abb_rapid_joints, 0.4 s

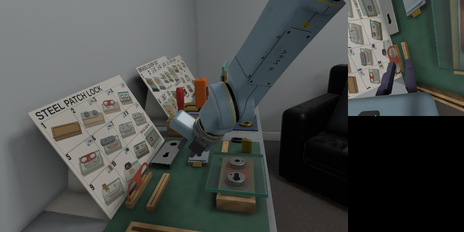R joints 4 29 -1 114 25 -3 -138, 636 -56 116, 63 -9 -77, -74 -36 -57, 23. Torso joints 508. Base. Camera 277 336 403, 68 -65 -34, -71 -70 -8
MoveAbsJ [3.9,29.1,-1.5,113.9,24.8,-3.2,-137.8], vmax, fine, tool0;
g_MoveTo 22.7;
Set_torso [507.7];
Set_base [0.0,0.0,0.0];

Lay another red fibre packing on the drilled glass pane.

MoveAbsJ [-13.2,34.2,-20.2,101.5,12.9,19.0,-133.1], vmax, fine, tool0;
Set_torso [506.3];
